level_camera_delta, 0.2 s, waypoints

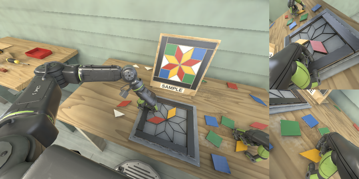R 445 480 117, -12 99 0, -10 -1 99, 27, tips 17 18 106, 16 75 107, 6 44 74, -10 40 66, -22 39 60. L 61 462 277, -5 99 -11, -94 -1 33, 12, tips 17 -28 107, 17 -65 108, 6 -45 63, -11 -43 56, -22 -42 51. Base. Camera 476, 0 73 68, 100 0 0

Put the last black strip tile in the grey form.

R499505499500499500501t499499501i500500500m500500500r500500499l501500499 L501503499500500500488t500494497i501508496m500501501r501501500l500500500 B500500500
